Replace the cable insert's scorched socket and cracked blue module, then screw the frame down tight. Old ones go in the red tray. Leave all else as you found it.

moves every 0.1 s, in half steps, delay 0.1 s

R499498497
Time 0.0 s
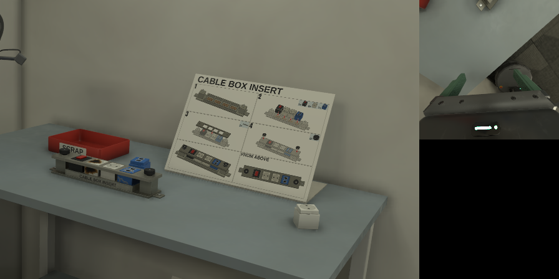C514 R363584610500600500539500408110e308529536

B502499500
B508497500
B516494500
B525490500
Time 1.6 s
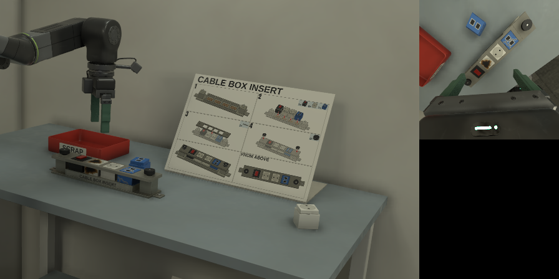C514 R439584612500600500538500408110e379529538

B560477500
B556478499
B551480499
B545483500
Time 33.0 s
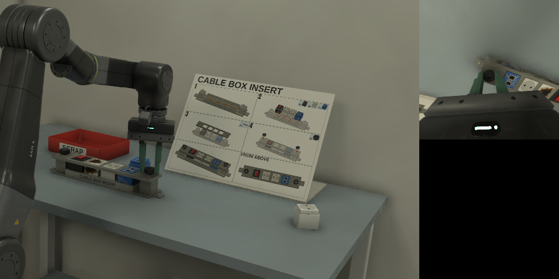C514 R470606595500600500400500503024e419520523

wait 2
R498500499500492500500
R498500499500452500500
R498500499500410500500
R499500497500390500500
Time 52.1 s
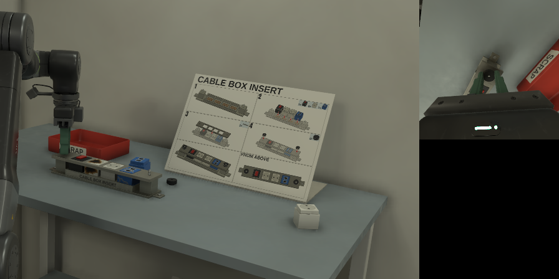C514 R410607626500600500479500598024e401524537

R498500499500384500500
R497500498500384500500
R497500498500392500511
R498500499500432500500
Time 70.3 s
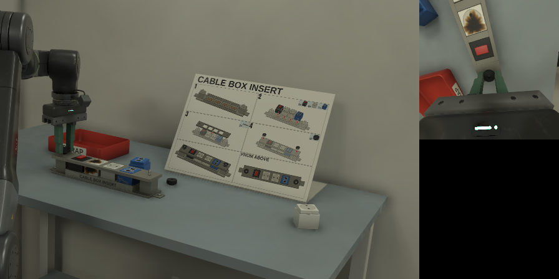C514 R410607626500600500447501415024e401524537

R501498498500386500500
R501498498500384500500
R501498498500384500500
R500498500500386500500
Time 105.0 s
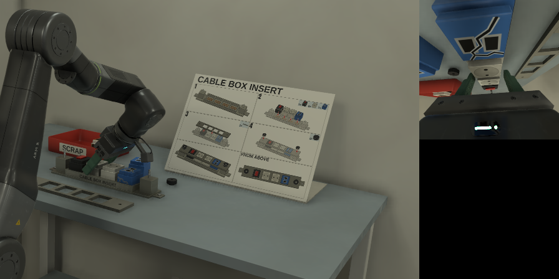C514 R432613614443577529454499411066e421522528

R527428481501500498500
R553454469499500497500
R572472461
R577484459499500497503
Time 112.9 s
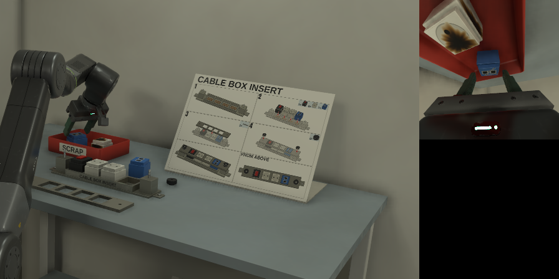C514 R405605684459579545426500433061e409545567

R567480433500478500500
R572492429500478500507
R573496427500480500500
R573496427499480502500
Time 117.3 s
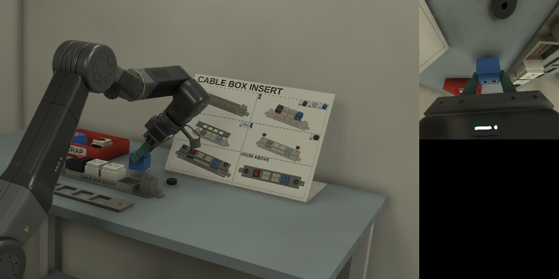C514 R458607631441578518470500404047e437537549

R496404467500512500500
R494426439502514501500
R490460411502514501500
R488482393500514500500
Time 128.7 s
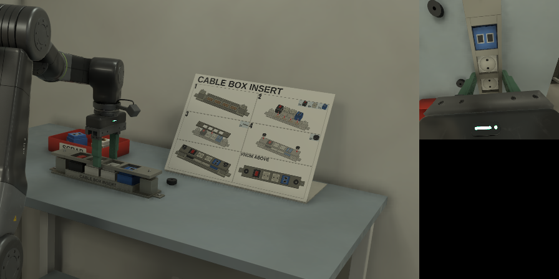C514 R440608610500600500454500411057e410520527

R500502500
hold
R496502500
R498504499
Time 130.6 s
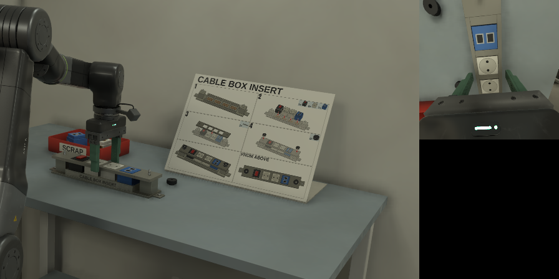C514 R440610610500600500454500411074e410521528

R523450500500464500500
R546466504500432500484
R568482507500408500500
R579494507500396500483
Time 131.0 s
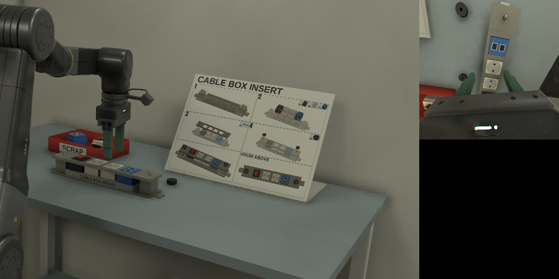C514 R446601612500600500487500401058e412521527

R584498507500392500500
R586498508500392500497
R586500508501392498500
R586504508501394498500
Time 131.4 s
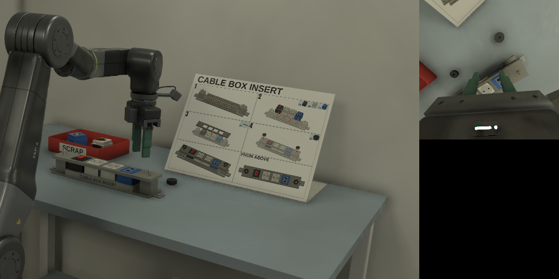C514 R464601614499600500561501421046e419524534

R582520506501404498500
R575538507499418497500
R551546504499450497500
R527544502500480500500
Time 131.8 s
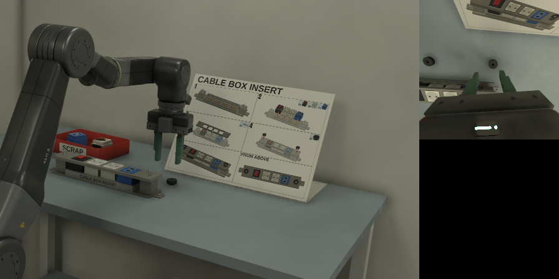C514 R480605616500600500595500469046e427529541

R510526499
R501508498
hold
hold
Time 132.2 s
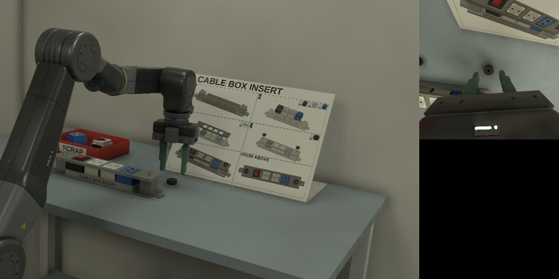C514 R483611616500600500598500478046e430531544

hold
hold
hold
R498496496
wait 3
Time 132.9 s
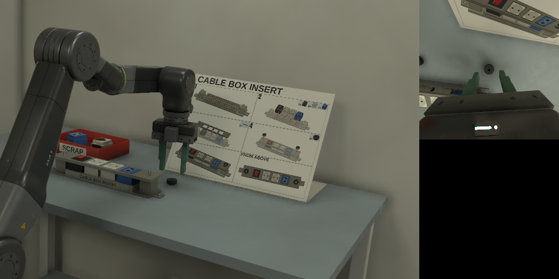C514 R483611616500600500597500478046e430531543

R498522499
R498542499
R498544499
R499530497
R499514497
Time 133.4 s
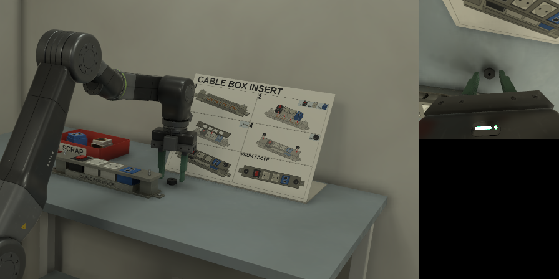C514 R483618616500600500597500478046e430532545

hold
hold
R499498497500500500460
R499498497500500500460
R499498497501500498460
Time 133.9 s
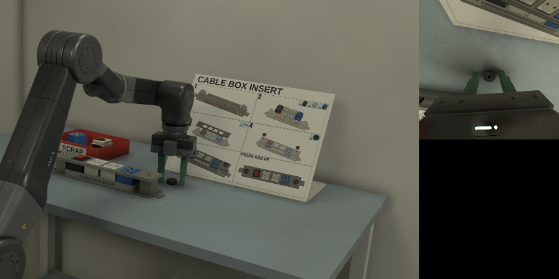C514 R483620616500600500597500478046e431532545

R499498497501500498460
R498498499500500500476
hold
hold
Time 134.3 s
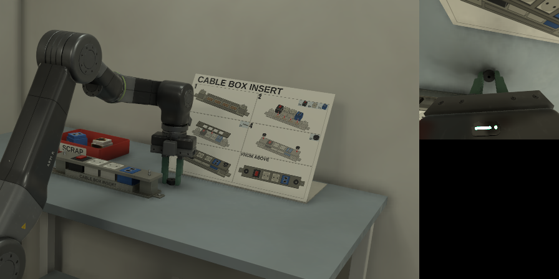C514 R483620616500600500597500478024e431532545

R499498497
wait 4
R499486497
R499472497500494500500
R499456495500470500500
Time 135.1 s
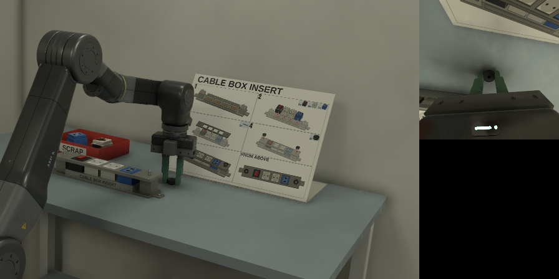C514 R483619616500600500597500478024e431532545

R495444493500444500500
R494426490500420500500
R492420486500404500500
R485428475500398500500
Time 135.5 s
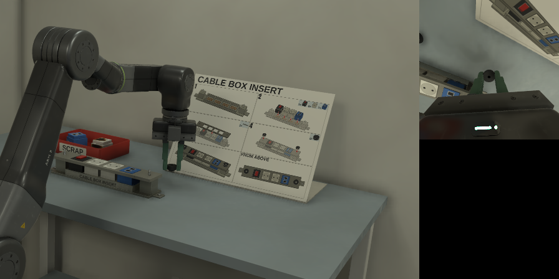C514 R482608615500600500599500515024e429530542

R476444463500396500500
R467468446500396500500
R459488435500398500500
R455504430500402500500
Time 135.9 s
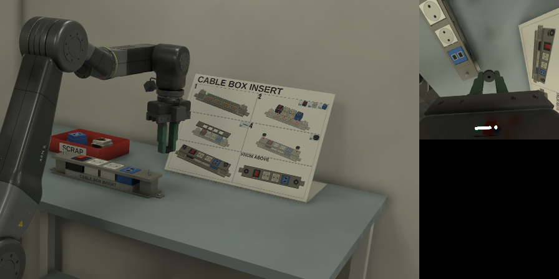C514 R478596608500600500561500579024e424525533

R459514435500412500500
R474528457500444500500
R490536482500476500500
R498526496
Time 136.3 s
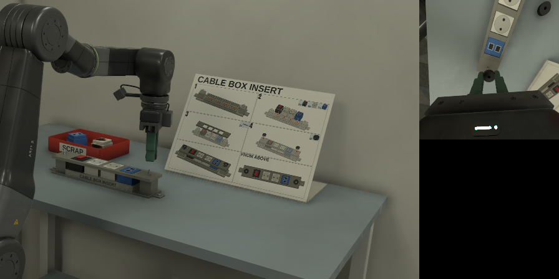C514 R470598596500600500509500600024e418519521

hold
R499500497
hold
hold
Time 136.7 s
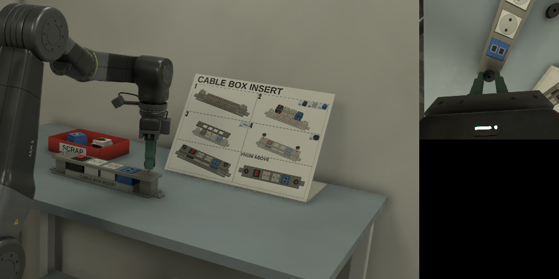C514 R470603595500600500503500600024e419520522

R501502498
R501508498
R501510498
R499510497
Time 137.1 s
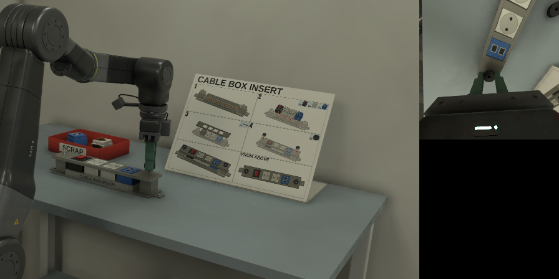C514 R470604595500600500503500600024e419520522

R499510497
R499510497
R498508499
hold
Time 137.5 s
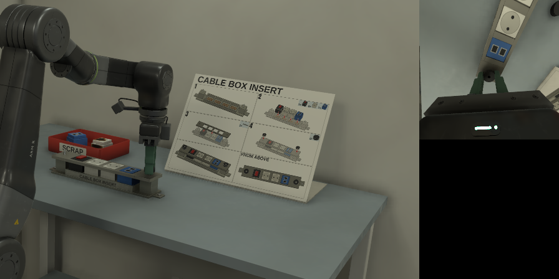C514 R470606595500600500503500600024e419520523

hold
R499500497500548500500
R499500497500596500500
R499500497500616500500
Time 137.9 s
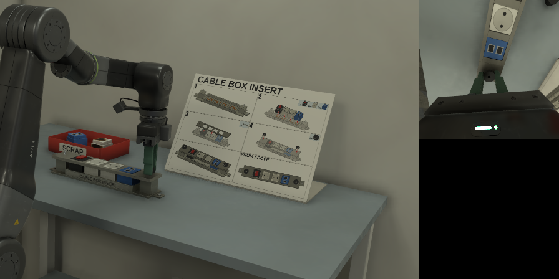C514 R470607595500600500527500596024e419520523

R499500497500616500500
R499500497500616500500
R498500499500616500500
R498500499502616501500
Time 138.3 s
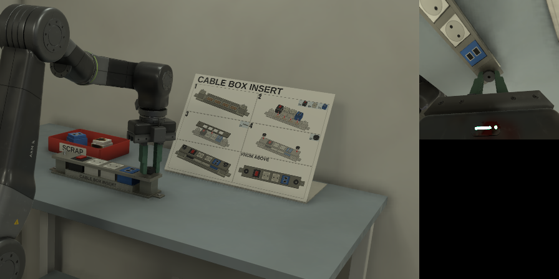C514 R470607595500600500590500543024e419520523

R498500499502616501500
R498500499500616500500
R498500499500616500500
R498500499502618501500
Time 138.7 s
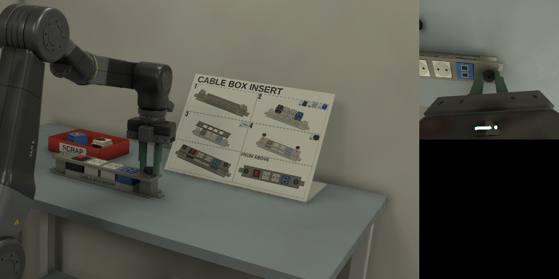C514 R470607595500600500592500461024e419520523

R498500499502618501500
R498500499500616500500
R498500499500616500500
R498500499502616501500
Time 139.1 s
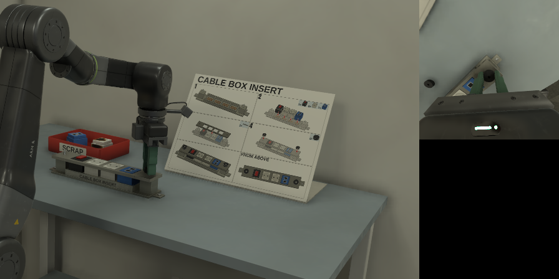C514 R470607595500600500530500405024e419520523

R498500499502616501500
R498500499500616500500
R498500499502616501500
R500500500502616501500
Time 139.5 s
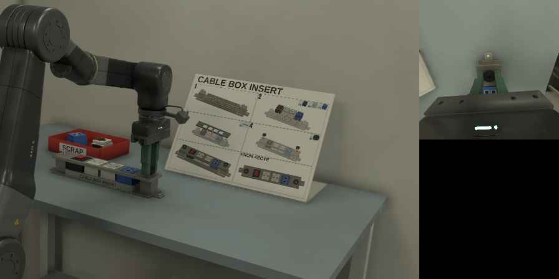C514 R470607595500600500448500415024e419520523

R501500498500618500500
R501500498500618500500
R499500497500608500511
R499500497500568500500
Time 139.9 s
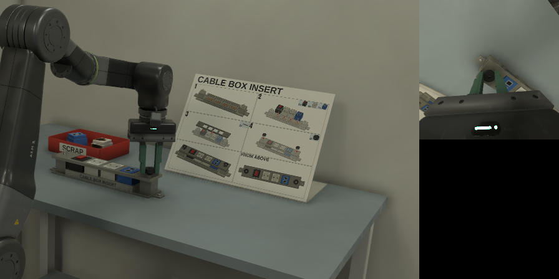C514 R470607595500600500401500483024e419520523

R498500499500526500500
hold
hold
hold
R499498497500452500500
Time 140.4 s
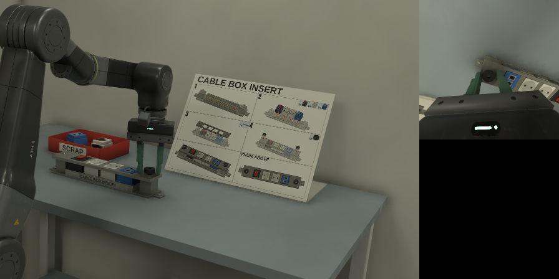C514 R470607595500600500400500504035e419520523

R499498497500406500500
R499498497500388500500
R499498497500386500500
R499498497502384501500
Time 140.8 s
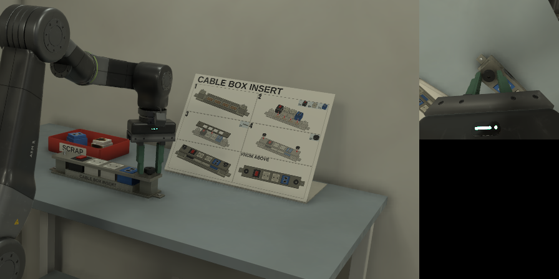C514 R470607595500600500412500452035e419520523

R499500497502384501500
R499500497501386498500
R499498497501386498500
R499498497500386500500
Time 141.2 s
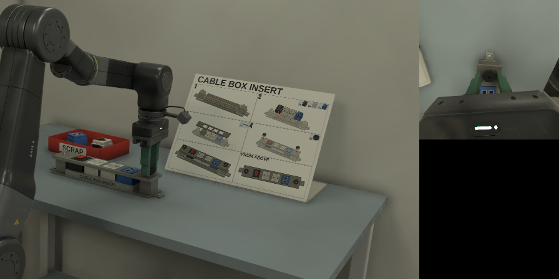C514 R470607595500600500478500402035e419520523

R501498498500384500500
R501498498500384500500
R499498497500386500500
R499498497500386500500
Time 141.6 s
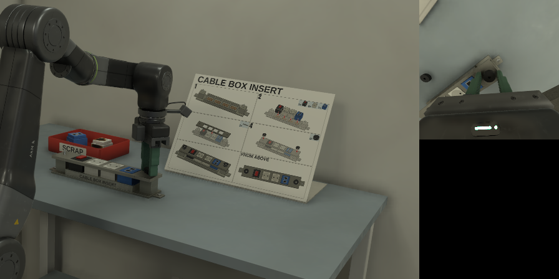C514 R470607595500600500559501419035e419520523

R501498498501386498500
R502500497501386498500
R499500497498384499500
R499498497498384499500
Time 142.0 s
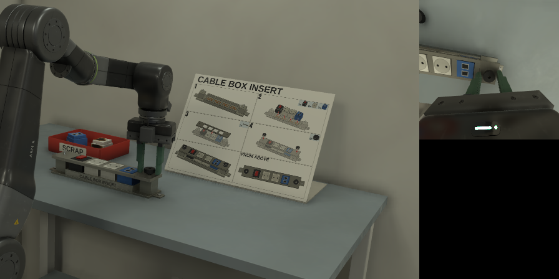C514 R470607595500600501599500490035e419520523

R501498498500386500500
R501498498500386500500
R500498500500386500500
R498500499500384500500
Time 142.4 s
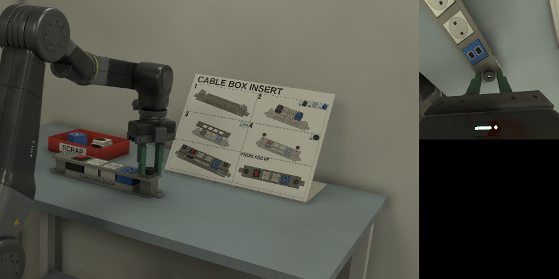C514 R470607595500600500574500568035e419520523

R499500497500384500500
R501498498500386500500
R500498500502386501500
R498498499502386501500
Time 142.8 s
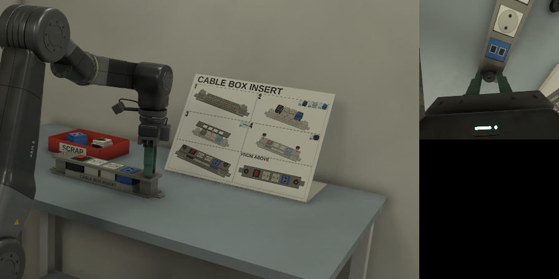C514 R470607595500600500498500600035e419520523

R499500497501392498465
R499500497501432498500
R499498497500474500500
hold
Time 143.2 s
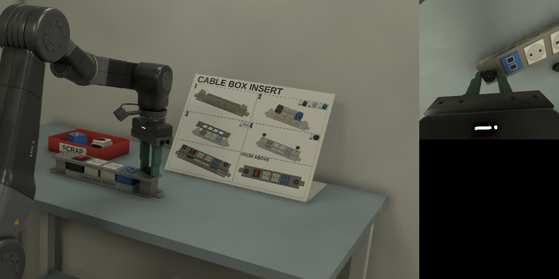C514 R470607595500600500435500576035e419520523

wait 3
R500498500
R500498500500508500500
R500498500500548500500
R501498498500590500500
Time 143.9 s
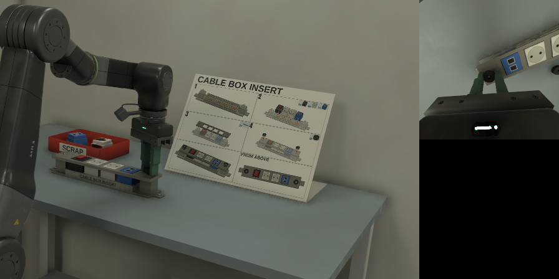C514 R470607595500600500432500573024e419520523

R501498498500612500500
R501498498500616500500
R499498497500614500500
R499498497500616500500
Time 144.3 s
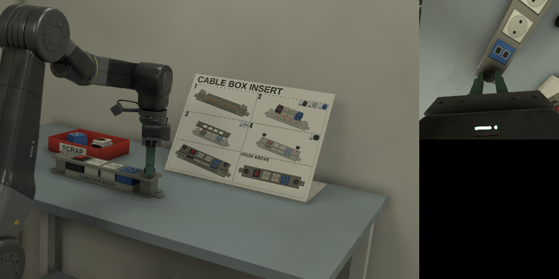C514 R470607595500600500501500600024e419520523

R499498497500616500500
R499498497500614500500
R499498497502614501500
R499498497502616501500
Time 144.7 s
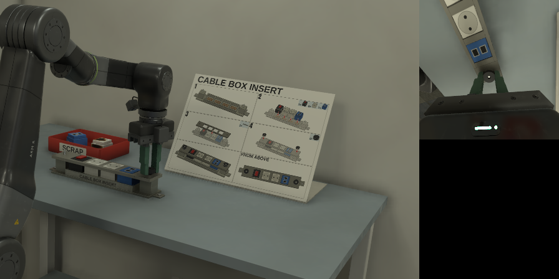C514 R470607595500600500575500566024e419520523

R499498497500616500500
R499498497500614500500
R499498497500614500500
R499498497500616500500
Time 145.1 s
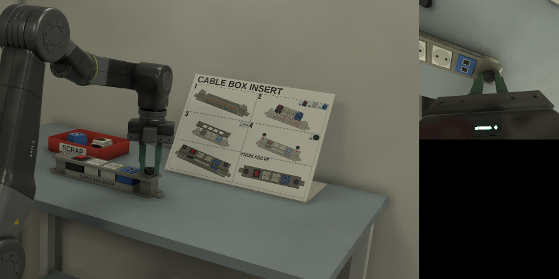C514 R470607595500600500599500488024e419520523

R499498497500616500500
R498498499502614501500
R498498499502614501500
R498498499500616500500
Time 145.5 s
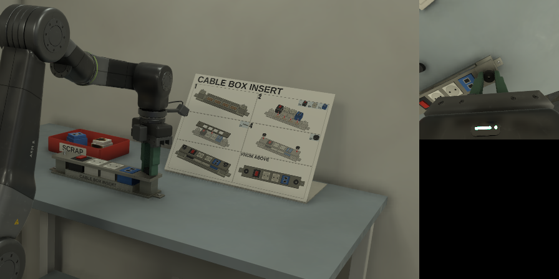C514 R470607595500600500556500417024e419520523

R498498499500616500500
R498498499502614501500
R498498499502614501500
R498498499500616500500
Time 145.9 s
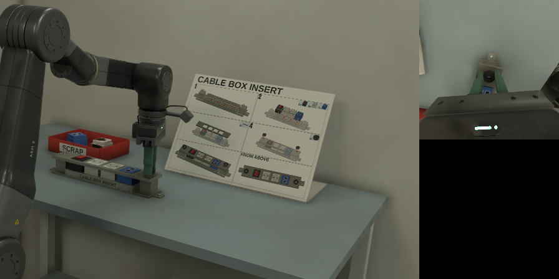C514 R470607595500600500476500403024e419520523

R498498499500616500500
R498498499502614501500
R498498499500614500500
R498498499500608500511
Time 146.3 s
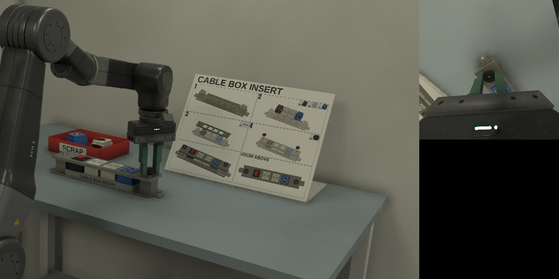C514 R470607595500600500411500454024e419520523

R498498499502568501500
R498498499500526500500
hold
hold
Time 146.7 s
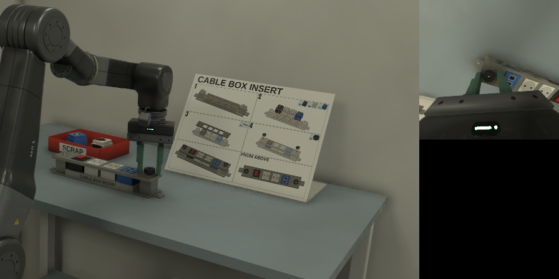C514 R470607595500600500400500504035e419520523

hold
hold
R501500498
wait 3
R499500497501452498500
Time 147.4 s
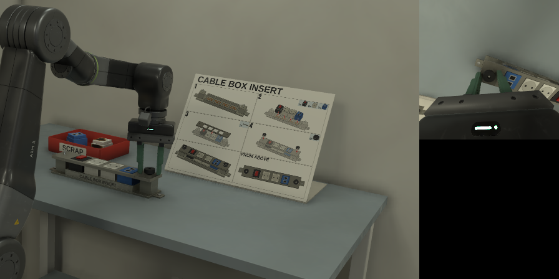C514 R470607595500600500400500504035e419520523

R499500497501406498500
R499498497500386500500
R499498497500386500500
R499498497500386500500
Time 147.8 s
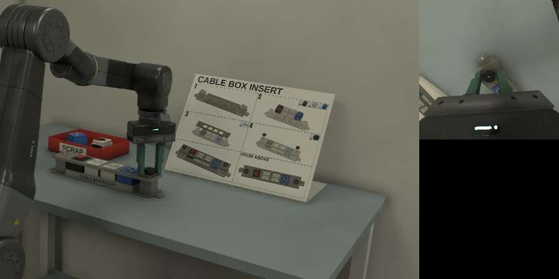C514 R470607595500600500418500443035e419520523

R499498497500386500500
R499498497500384500500
R499498497500384500500
R499498497500386500500
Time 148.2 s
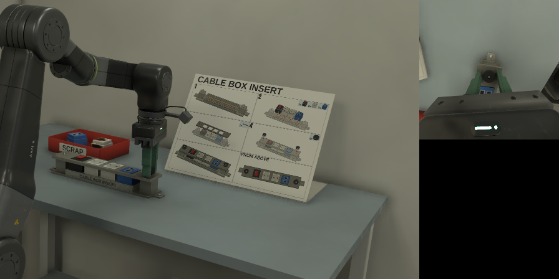C514 R470607595500600500489500401035e419520523

R499498497500386500500
R499498497500386500500
R501498498500386500500
R501498498500384500500
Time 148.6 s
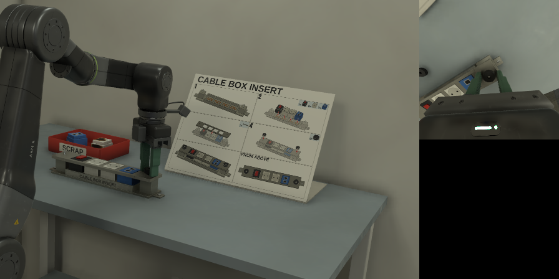C514 R470607595500600500567500425035e419520523

R502500497500384500500
R499500497501386498500
R499498497501386498500
R501498498500384500500
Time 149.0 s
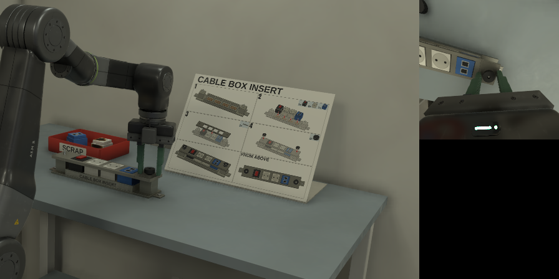C514 R470607595500600501600500500035e419520523

R501498498498384499500
R501500498501386498500
R498498499501386498500
R501498498500386500500
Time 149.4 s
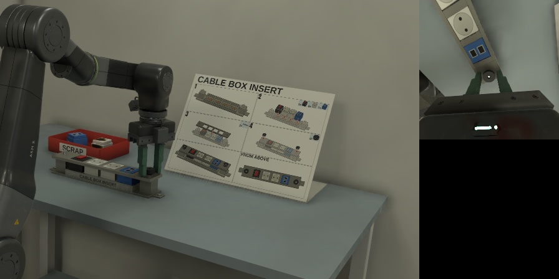C514 R470607595500600500566500575035e419520523

R500498500500386500500
R500500500500386500500
R498498499500384500500
R499498497500384500500
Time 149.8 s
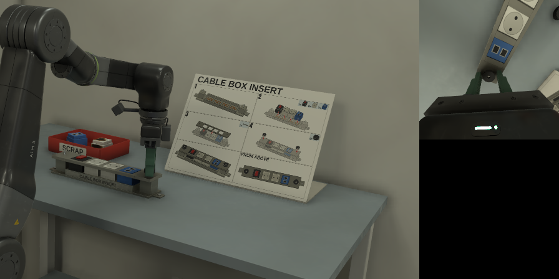C514 R470607595500600500498500600035e419520523

R499498497501392498465
R499500497501432498500
hold
hold
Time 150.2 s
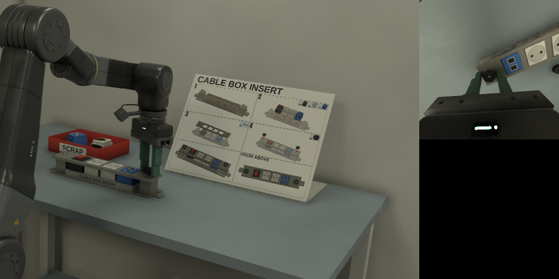C514 R470607595500600500433500574035e419520523

R499498497500500500500
hold
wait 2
R499498497500508500500
R499498497500548500500
